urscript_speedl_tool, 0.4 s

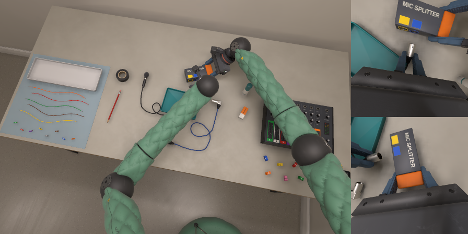R 146 1043 567, -61 79 -12, -20 0 98, 57. L 110 1024 464, -4 93 36, 98 -4 21, 18. Camera 1843, 0 95 31, 100 0 0

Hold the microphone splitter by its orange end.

speedl(in_tool([0.000, 0.000, 0.000, 0.00, 0.00, 0.00]), a=5) # right
rq_move(147) # right
speedl(in_tool([0.022, -0.002, 0.020, 0.06, -0.18, 0.00]), a=5) # left
rq_move(255) # left
